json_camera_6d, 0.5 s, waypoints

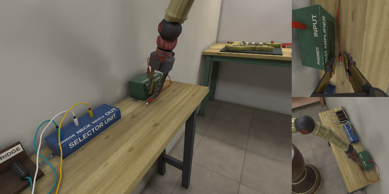R 36 -25 731, -18 80 58, 83 44 -34, 23. Base. Camera 360, -6 -89 -45
{"arm": {"position": [0.036, -0.025, 0.731], "rotation": [0.526, -0.416, 0.741, 0.830, 0.441, -0.342], "gripper": 0.023}, "base": [0.000, 0.000, 0.000]}

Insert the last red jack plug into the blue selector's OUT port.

{"arm": {"position": [0.030, 0.002, 0.745], "rotation": [0.519, -0.410, 0.750, 0.832, 0.443, -0.334], "gripper": 0.023}, "base": [0.000, 0.000, 0.000]}
